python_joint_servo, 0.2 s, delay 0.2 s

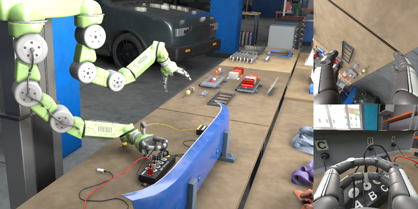R joints -49 -8 39 46 58 92 -12, 554 -28 83, 88 -47 1, -47 -88 -2, 0, tips 19 -6 130, 18 4 130, -18 11 128, -18 -10 129. L joints 60 -14 70 68 146 107 115, 351 664 177, 28 50 -82, -80 -35 -49, 126, tips 18 74 147, 18 -74 147, -18 -74 147, -18 74 147. Torso joints 742. Base. Camera 1043 -1250 705, -37 88 -31, 92 40 2
right.servo_j([-0.850, -0.146, 0.685, 0.800, 1.021, 1.613, -0.215])
right.gripper.move(0.000)
right.move_thumb(0.019, -0.006, 0.130)
right.move_index(0.018, 0.004, 0.130)
right.move_middle(-0.018, 0.011, 0.128)
right.move_ring(-0.018, -0.010, 0.129)
left.servo_j([1.043, -0.247, 1.214, 1.179, 2.547, 1.860, 2.012])
left.gripper.move(0.126)
left.move_thumb(0.018, 0.074, 0.147)
left.move_index(0.018, -0.074, 0.147)
left.move_middle(-0.018, -0.074, 0.147)
left.move_ring(-0.018, 0.074, 0.147)
torso.move(0.742)
base.move(0.000, 0.000, 0.000)

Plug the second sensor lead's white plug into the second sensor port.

right.servo_j([-0.852, -0.117, 0.648, 0.770, 0.996, 1.623, -0.174])
right.move_thumb(0.019, 0.016, 0.110)
right.move_index(0.018, -0.028, 0.098)
right.move_middle(-0.018, -0.021, 0.101)
right.move_ring(-0.018, 0.022, 0.101)
